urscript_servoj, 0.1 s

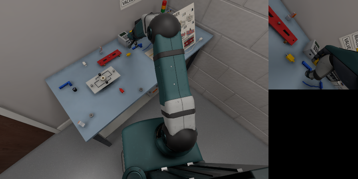R joints -4 48 84 6 -27, 756 45 92, 16 -26 -95, 91 42 4, 23, tips 15 20 124, 15 73 125, 6 43 74. Torso joints 597. Base. Camera 5 163 751, 48 -8 -87, -15 -99 0
servoj([-0.0665, 0.8390, 1.4600, 0.1036, -0.4628])
rq_move(194)
set_thumb([0.015, 0.020, 0.124])
set_index([0.015, 0.073, 0.125])
set_middle([0.006, 0.043, 0.074])
set_torso([0.597])
set_base([0.000, 0.000, 0.0000])

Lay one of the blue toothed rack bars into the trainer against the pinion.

servoj([-0.0192, 0.9061, 1.3742, 0.0585, -0.6425])
set_index([0.016, 0.073, 0.125])
